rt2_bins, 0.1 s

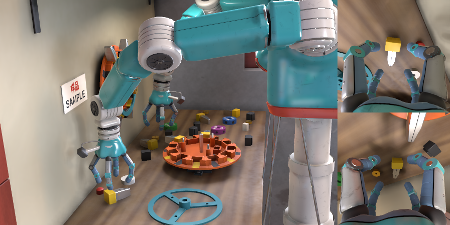R 510 -208 99, 10 0 -100, 92 38 9, 69, tips 0 -40 123, 40 0 123, 0 42 123, -40 0 123. L 541 187 64, 0 0 -100, 98 18 0, 67, tips 0 40 124, 41 0 123, 0 -40 123, -41 0 123. Base. Camera 98 1233 592, 24 -93 -29, -97 -24 -5

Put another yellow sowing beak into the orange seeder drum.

0 139 127 120 129 126 123 116 128 128 128 128 128 128 128 128 128 128 128 128 128 128 128 128 128 128 119 128 128 128 128 128 128 128 128 128 128 128 128 128 128 128
